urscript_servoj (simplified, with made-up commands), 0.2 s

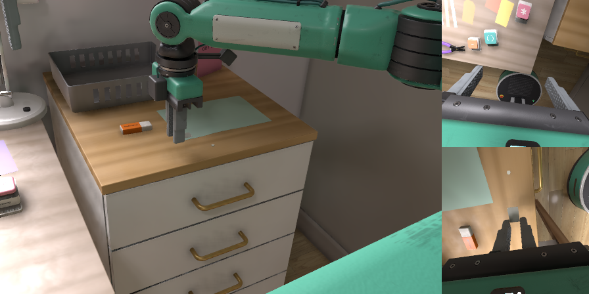R joints 85 21 -89 63 86 -87 134, 742 -138 46, 0 1 -100, -100 2 0, 17. L joints 110 29 -96 77 106 -97 48, 672 168 271, 0 0 -100, 0 -100 0, 110. Torso joints 547. Camera 126 163 442, 71 -47 -52, -51 -86 6
right: servoj([1.4883, 0.3640, -1.5546, 1.1010, 1.5078, -1.5150, 2.3307])
right: rq_move(215)
left: servoj([1.9219, 0.5084, -1.6792, 1.3460, 1.8532, -1.7003, 0.8405])
left: rq_move(0)
set_torso([0.547])

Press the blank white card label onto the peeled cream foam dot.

right: servoj([1.4785, 0.4524, -1.5398, 1.1437, 1.5001, -1.5222, 2.2844])
right: rq_move(218)
